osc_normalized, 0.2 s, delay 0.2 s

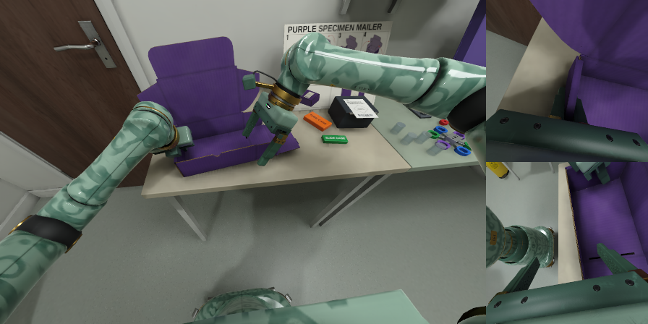R 499 -74 110, -17 46 -87, 98 19 -9, 110. L 592 149 27, 50 1 -87, 13 -99 6, 9. Base. Head -7 52. Camera 207 -9 421, 61 -7 -79, -12 -99 0

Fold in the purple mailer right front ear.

[-0.175, 0.044, 0.086, -0.007, 0.041, -0.224, -1.00, 0.042, -0.002, 0.003, -0.066, -0.005, -0.107, 0.86, 0.000, 0.000, 0.000, 0.000, 0.000]
